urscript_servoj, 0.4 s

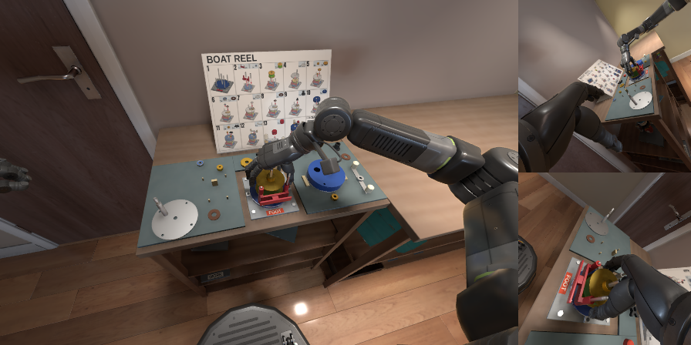R joints 88 55 -74 114 97 -62 -22, 452 -133 61, 5 -1 -100, 22 97 0, 85, tips 15 -3 124, 24 97 125, 6 97 125, -10 41 62, -21 39 56. L joints 88 100 -71 108 154 -62 -68, 389 345 186, 21 -45 -87, -37 78 -50, 96, tips 15 12 123, 21 -106 124, 4 -106 125, -13 -107 122, -28 -104 102. Torso joints 181. Base. Head -13 40. Camera 157 -18 459, 63 -17 -76, -22 -97 4
servoj([1.5306, 0.9615, -1.2971, 1.9963, 1.6860, -1.0863, -0.3796]) # right
rq_move(30) # right
set_thumb([0.015, -0.003, 0.124]) # right
set_index([0.024, 0.097, 0.125]) # right
set_middle([0.006, 0.097, 0.125]) # right
set_ring([-0.010, 0.041, 0.062]) # right
set_little([-0.021, 0.039, 0.056]) # right
servoj([1.5413, 1.7422, -1.2386, 1.8931, 2.6838, -1.0831, -1.1902]) # left
rq_move(0) # left
set_thumb([0.015, 0.012, 0.123]) # left
set_index([0.021, -0.106, 0.124]) # left
set_middle([0.004, -0.106, 0.125]) # left
set_ring([-0.013, -0.107, 0.122]) # left
set_little([-0.028, -0.104, 0.102]) # left
set_torso([0.181])
set_base([0.000, 0.000, 0.0000])
set_head([-0.2266, 0.6973])

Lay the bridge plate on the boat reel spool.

servoj([1.6151, 0.9454, -1.2387, 1.9839, 1.7611, -1.1816, -0.3441]) # right
rq_move(31) # right
set_ring([-0.010, 0.041, 0.064]) # right
set_little([-0.021, 0.039, 0.058]) # right
set_head([-0.2296, 0.6972])
